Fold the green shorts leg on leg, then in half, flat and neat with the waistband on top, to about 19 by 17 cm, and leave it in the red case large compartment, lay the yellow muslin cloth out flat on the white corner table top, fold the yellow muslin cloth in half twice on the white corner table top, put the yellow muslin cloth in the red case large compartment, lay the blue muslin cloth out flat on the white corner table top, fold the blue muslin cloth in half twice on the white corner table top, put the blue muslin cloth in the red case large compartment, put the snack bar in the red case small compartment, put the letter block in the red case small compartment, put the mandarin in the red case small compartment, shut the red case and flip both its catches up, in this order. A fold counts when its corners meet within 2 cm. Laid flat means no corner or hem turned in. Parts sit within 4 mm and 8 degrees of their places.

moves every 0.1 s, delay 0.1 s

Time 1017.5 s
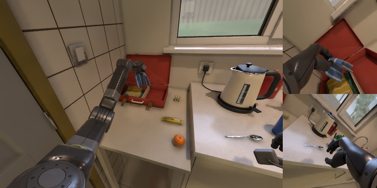C532 R591582296524591535553458573020t515529624i523564625m506565625r490540566l479539560e623558205 L493578446520586547467550420000t515459622i524445625m505446624r490457556l478458551e451585340 E543528

L483503521502498500500
L484504522502498500500
L484505522502498499500
L486505521502499499500
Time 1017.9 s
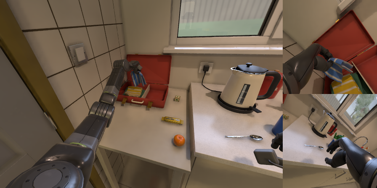C532 R591582296524591535553458573020t515529624i523564625m506565625r490540566l479539560e623558205 L486580456519585549470552420000t515459622i524445625m505446624r490457556l478458551e453579342 E543528

L487504519502499499500
L489503515502499500500
L492502510502499500500
L496500505
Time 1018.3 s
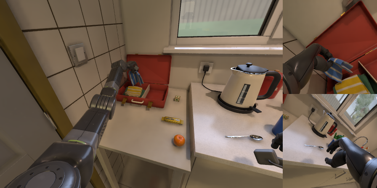C532 R591582296524591535553458573020t515529624i523564625m506565625r490540566l479539560e623558205 L482582463519584551471554421000t515459622i524445625m505446624r490457556l478458551e456571344 E543528

hold
hold
hold
hold
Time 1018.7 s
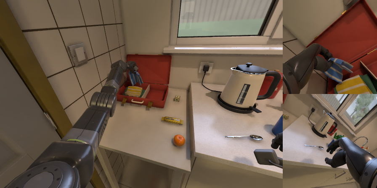C532 R591582296524591535553458573020t515529624i523564625m506565625r490540566l479539560e623558205 L481582463519584551471555421000t515459622i524445625m505446624r490457556l478458551e457570344 E543528

hold
hold
L501497497
L501497496
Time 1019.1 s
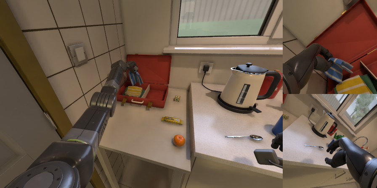C532 R591582296524591535553458573020t515529624i523564625m506565625r490540566l479539560e623558205 L482582463519584551471555421000t515459622i524445625m505446624r490457556l478458551e457570344 E543528

hold
hold
hold
hold
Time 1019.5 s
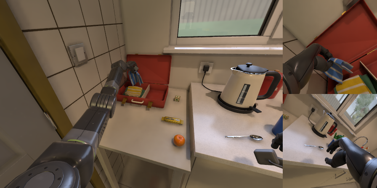C532 R591582296524591535553458573020t515529624i523564625m506565625r490540566l479539560e623558205 L482582463519584551471555421000t515459622i524445625m505446624r490457556l478458551e456571344 E543528

hold
hold
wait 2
L498498498
L495498498500499500500 B500500497
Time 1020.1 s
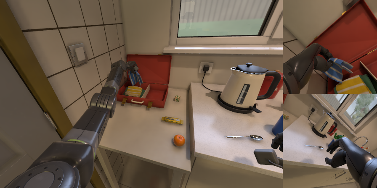C532 R591582296524591535553458573020t515529624i523564625m506565625r490540566l479539560e623558205 L482582463519584551471555421000t515459622i524445625m505446624r490457556l478458551e456571344 E543528

L490498498 B500500494
L486498497500498500500 B500500492
L480498497500498500500 B500500490
L476498496500497500500 B500500486
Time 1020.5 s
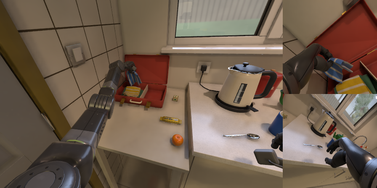C532 R592582296525591534554458573020t515529624i523564625m506565625r490540566l479539560e622558204 L478582463518584551472554421000t515459622i524445625m505446624r490457556l478458551e454572344 E543528

L472498496500497500500 B500500484
L468498495500496500500 B500500482
L466498494500496500500 B500500481
L464498493500495500500 B500500479
